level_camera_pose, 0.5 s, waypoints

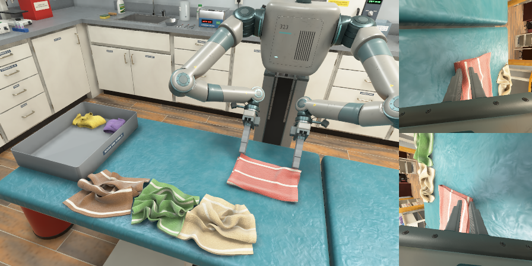R 204 687 888, -23 68 -70, 26 73 63, 18. L 407 689 798, -23 68 -70, -24 -73 -64, 19. Base. Camera 724, 1 56 83, 100 -3 0
R551672472477568430526573563018 L602672450477568430476427436019 B500500500

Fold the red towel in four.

R552658472485589457566541563019 L608659449487590459515460409019
